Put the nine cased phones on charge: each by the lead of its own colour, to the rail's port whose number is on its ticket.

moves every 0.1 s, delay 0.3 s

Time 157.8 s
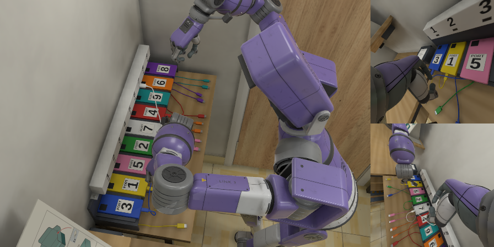C555 R502701463501600500419501442004t518533607i518561608m506544574r490540566e571691515 L481769393509599489579500561005t517467607i518438608m506457574r490460566e494692345

L508500536504544499500e500497493
L508501536504544498500e500499492
L507503535504542497500e500501493
L508507535504542497500e499504496
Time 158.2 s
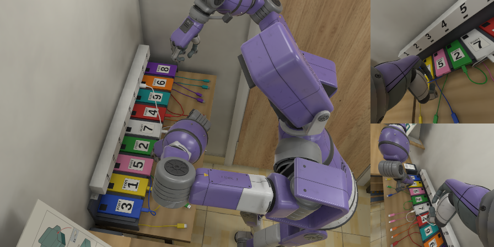C555 R502701463501600500419501442004t518533607i518561608m506544574r490540566e571691515 L486767409502599490600498501005t517467607i518438608m506457574r490460566e494687347

L511514536503544496500e498509502
L514520535503543496500e498514509
L515525533502542496500e497527511
L516529531501539496500e497532516
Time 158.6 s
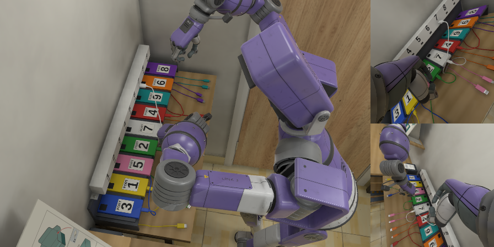C555 R502701463501600500418501442004t518533607i518561608m506544574r490540566e571691515 L490769425500600494579496439005t517467607i518438608m506457574r490460566e494687345

L514527527501533496500e500523523
L512524524501529497500
L510524522501526498500
L509527519501523498500
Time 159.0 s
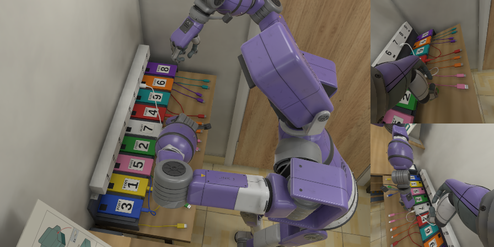C555 R502701463501600500418501442004t518533607i518561608m506544574r490540566e571692515 L498781440503600494521494402005t517467607i518438608m506457574r490460566e494698354

L507525514500518498500
L504519507500510499500
L502513503500505500500
L501506500
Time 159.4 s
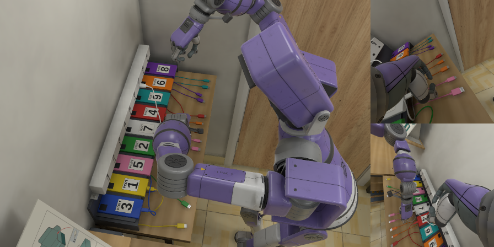C555 R502701463501600500418501442004t518533607i518561608m506544574r490540566e571691515 L502790449504600494487494401005t517467607i518438608m506457574r490460566e495708361

L500503500
hold
hold
hold
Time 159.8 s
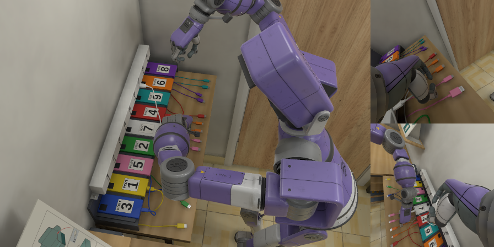C555 R502701463501600500419501442004t518533607i518561608m506544574r490540566e571691515 L504796451504600493478494403005t517467607i518438608m506457574r490460566e497716364

L501501499
L503503499
L506507498
L508510498501499501500
L507511498
